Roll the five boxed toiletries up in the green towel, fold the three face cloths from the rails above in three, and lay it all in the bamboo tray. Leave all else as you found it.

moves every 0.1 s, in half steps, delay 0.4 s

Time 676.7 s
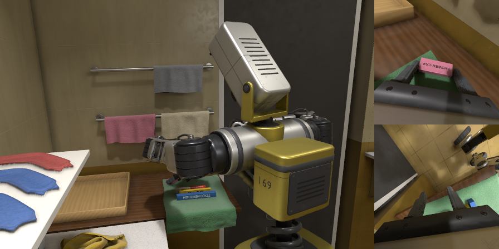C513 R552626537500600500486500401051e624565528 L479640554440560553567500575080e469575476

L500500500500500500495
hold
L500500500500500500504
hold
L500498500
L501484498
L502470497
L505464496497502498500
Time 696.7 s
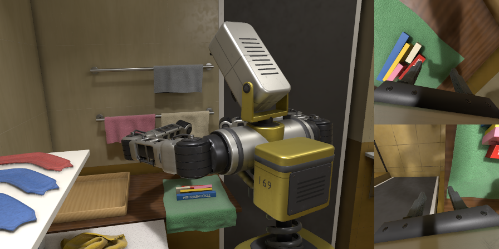C513 R544625553507599511406510469054e611565531 L484623534485598513442481579067e453569466

R492504512507520497500 L484504516507464497500
R493504510507520497500 L484504516508464498497
R492504509506520499500 L485504514508464498500
R490504510506520499503 L487504515508464498500
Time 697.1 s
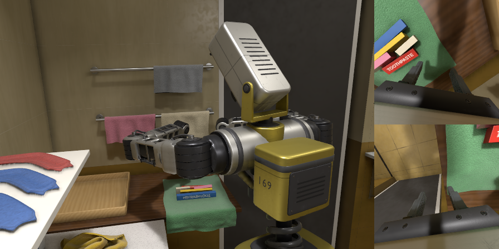C513 R542626555509599514402511482054e608566531 L481623538483598514425478562067e454569467

R490504510507518500500 L489506517509464497500
R492506509506518502500 L490506515511464495500
R492506509506518502500 L490506515511464495500
R489506509508518503500 L490508515511466495500
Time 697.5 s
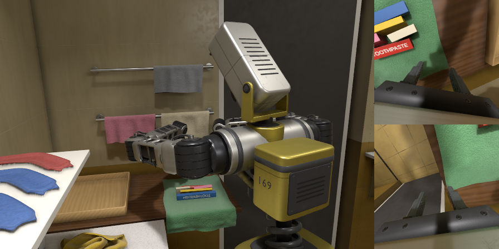C513 R541627557513598516401513499054e603566531 L477624541481597515409477535064e456571468

R490508510508518503500 L490510515509466497500e507500504
R492510509506520502500 L490510515509464497500
R490510508506518502500 L490510515511464495500
R490510508506518502500e487502498 L491514513511464495500
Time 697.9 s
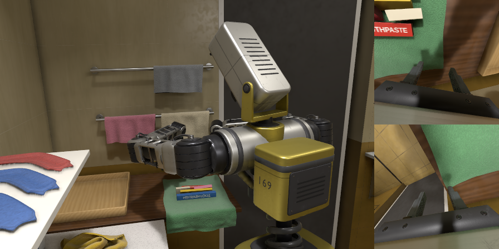C513 R539628559514597519401512511055e601567531 L475626544480597516403478511064e457572469

R492510509506518502500e484502499 L491514513511464495500
R490510508508518503500e484502499 L491514513511466495500
R490512508508518503500 L491516513511466495500
R490514508506518502503 L493516514509464497500
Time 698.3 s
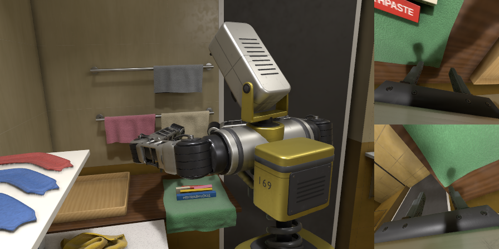C513 R537630561516596522404510525057e598568531 L473628547479596518403482484064e459573470

R490514508506520502500 L493516514509464497500
R490514508506520502500 L493516514512464496497
R490514508506518502500 L493518514512464496497
R490514508508518503500 L494518513511466495500
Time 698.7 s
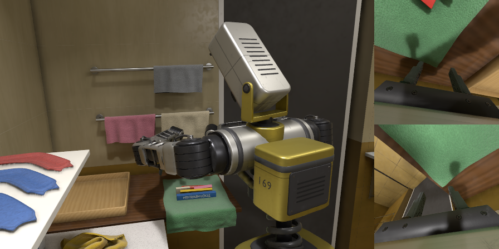C513 R534633563518595524409507540060e594570531 L471632551477595519412488455064e462576471

R491512506506516502500 L495516511509470497500
R491510506505514503500 L495512511508472498500
R494508506503510502500 L497510508507478497500
R496506502502506501500 L499508504504486498500
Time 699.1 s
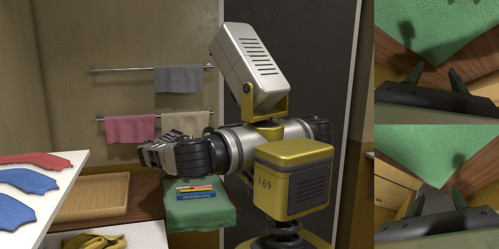C513 R532636565520594526416503553060e589572530 L470635554475595520427495432061e466578473

R497504501503504499500
hold
R500500500500500500500
L499500502
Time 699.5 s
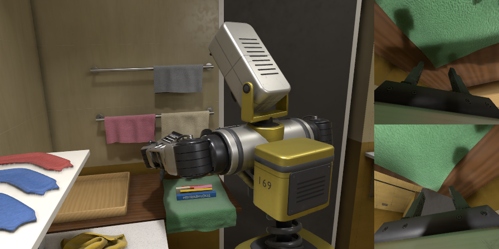C513 R531638566521594527420501560060e587573529 L469638555473594520439499421061e468579474

hold
hold
R502502501 L499502502
R503506502500500500497 L496506502
R505512503 L494510501501498498500
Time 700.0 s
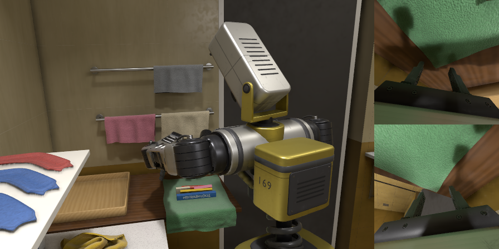C513 R531638566521594527421500561060e587573529 L469638555473594520439499421061e469579474

R505514503499498502500 L492512502
R505512503 L490512500
R503512502500500500500 L494512501
R502510501 L499510502
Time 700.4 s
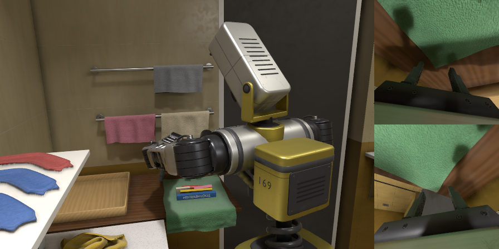C513 R531639566521594527421500561057e587574529 L468639556473594521439500420061e469580474

R500508500 L499508502
hold
hold
hold
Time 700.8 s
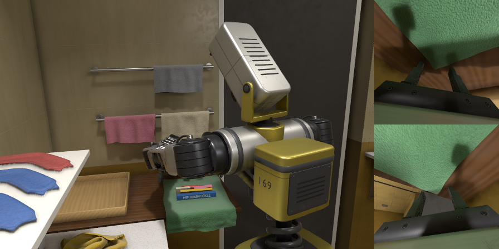C513 R532642567521594527420500560057e588575529 L467642556473594521440500420061e470581474

L500502500
R502502501
L500502500
R502504501
L500502500
L499502502
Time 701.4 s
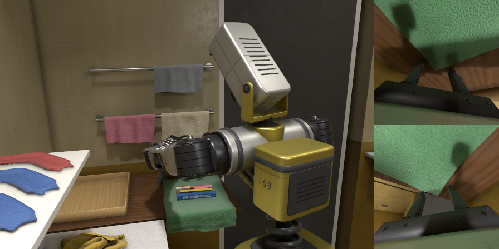C513 R532642567521594527420500560057e588575529 L467642556473594521440500420061e470581474

R500502500500500500490 L499502502500500500489
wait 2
L500502500
R502502501500500500491 L500502500500500500490
hold
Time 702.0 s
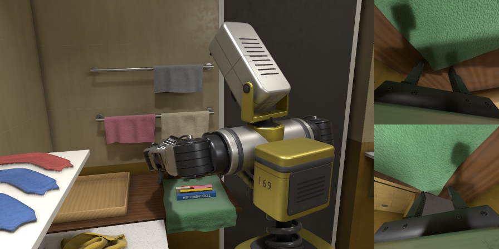C513 R532642567520594527420500560047e588575529 L466642556473594521440500420051e470581474

L501502503500500500497
L501504503
hold
hold
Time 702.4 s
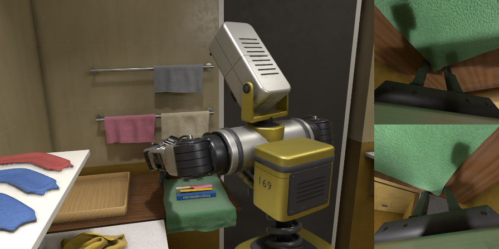C513 R532642566520594527420500560038e588575529 L466642556473594521440500420040e470581474

R499504502500500500490 L500502500500500500490
L500504500500500500490
hold
R500502500
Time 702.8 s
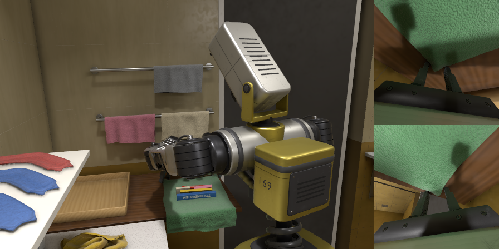C513 R532642566520594527420500560038e588575529 L466642556473594520440500420038e470581475

R500502500500500500490 L499504502500500500490
L499504502500500500490
R502504501
hold
R502504501500500500491 L500504500500500500491
